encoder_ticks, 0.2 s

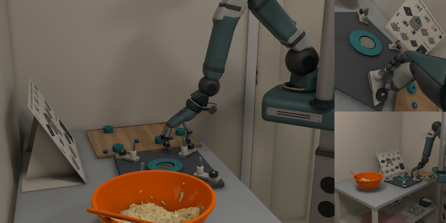R joints -41 35 132 -24 0, 394 307 48, 0 0 -100, 76 65 0, 44, tips 15 20 124, 24 79 125, 6 80 125. Torso joints 712. Base. Camera -313 1591 606, 48 -83 -28, -86 -50 0
1586,2443,3554,1776,2048,44,15,20,124,24,79,125,6,80,125,712,0,0,2048

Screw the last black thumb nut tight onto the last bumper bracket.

1596,2443,3548,1782,2045,49,9,14,124,23,80,125,6,80,125,712,0,0,2048
